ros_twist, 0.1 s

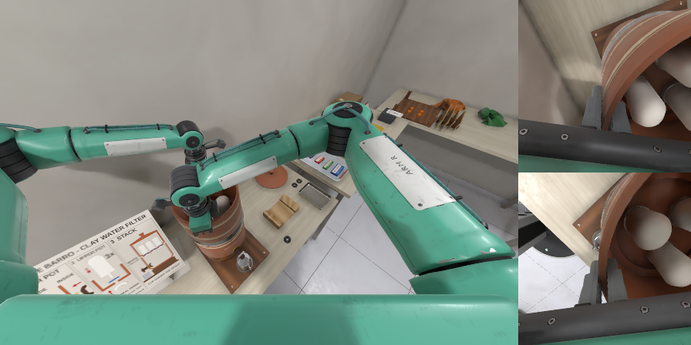R 366 157 400, 0 -1 -100, 97 25 -1, 8. L 577 214 381, 0 -2 -100, -97 -25 1, 8. Base. Head 0 48. Camera 138 4 911, 66 0 -75, 0 -100 0

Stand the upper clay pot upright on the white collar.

right_twist: {linear: {x: 0.006, y: -0.005, z: -0.034}, angular: {x: 0.00, y: 0.00, z: 0.00}}
right_gripper: {position: 0.000}
left_twist: {linear: {x: 0.007, y: 0.002, z: -0.035}, angular: {x: 0.05, y: 0.01, z: 0.01}}
left_gripper: {position: 0.000}
cmd_vel: {linear: {x: 0.000, y: 0.000}, angular: {z: 0.00}}
head: {pan: 0.00, tilt: 0.00}
